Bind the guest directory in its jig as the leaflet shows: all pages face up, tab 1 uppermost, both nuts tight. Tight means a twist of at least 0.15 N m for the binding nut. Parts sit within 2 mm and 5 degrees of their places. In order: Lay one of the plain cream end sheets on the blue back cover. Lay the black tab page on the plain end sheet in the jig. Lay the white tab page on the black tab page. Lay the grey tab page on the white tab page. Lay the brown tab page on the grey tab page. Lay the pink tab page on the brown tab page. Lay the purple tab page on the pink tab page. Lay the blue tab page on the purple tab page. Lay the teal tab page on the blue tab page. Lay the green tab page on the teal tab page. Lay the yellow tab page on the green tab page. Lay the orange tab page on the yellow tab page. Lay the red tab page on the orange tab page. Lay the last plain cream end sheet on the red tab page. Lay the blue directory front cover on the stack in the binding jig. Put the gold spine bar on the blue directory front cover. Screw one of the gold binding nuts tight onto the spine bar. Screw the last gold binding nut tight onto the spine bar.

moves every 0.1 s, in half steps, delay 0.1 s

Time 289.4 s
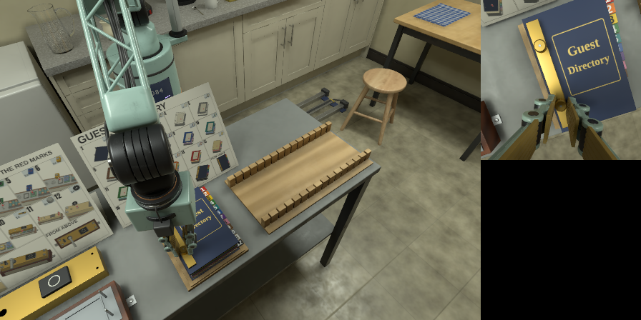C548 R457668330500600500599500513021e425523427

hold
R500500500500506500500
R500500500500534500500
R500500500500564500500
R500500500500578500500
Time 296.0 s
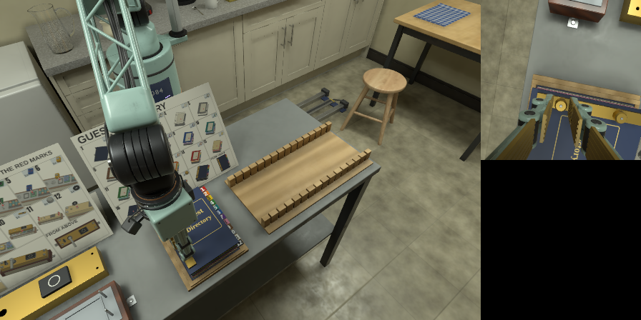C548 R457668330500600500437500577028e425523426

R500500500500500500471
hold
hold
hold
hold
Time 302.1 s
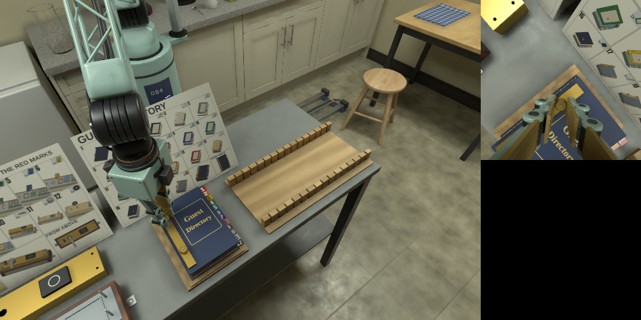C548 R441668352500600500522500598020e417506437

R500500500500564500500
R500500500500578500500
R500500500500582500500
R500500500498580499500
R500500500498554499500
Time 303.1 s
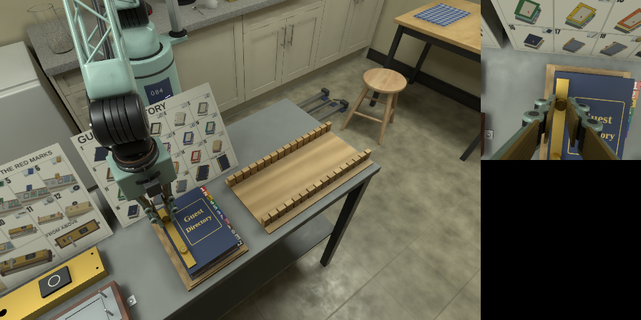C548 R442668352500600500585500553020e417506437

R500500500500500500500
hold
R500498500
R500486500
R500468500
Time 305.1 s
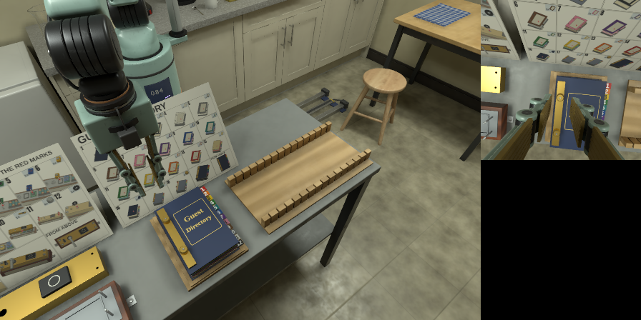C548 R439635356500600500585500553034e412488453

hold
hold
hold
hold
hold
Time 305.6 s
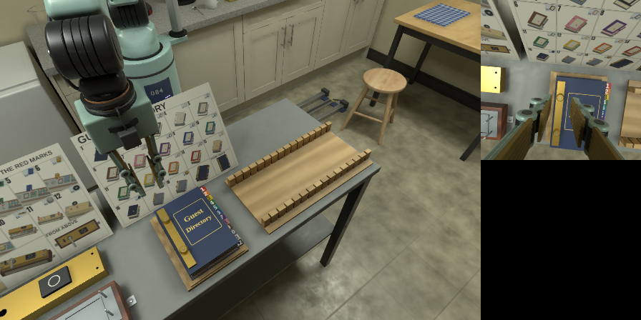C548 R439635356500600500585500553034e412489453

hold
hold
hold
hold
hold
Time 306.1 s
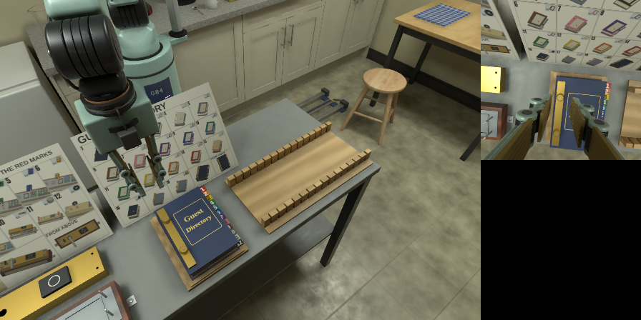C548 R439635356500600500585500553034e412489453

done
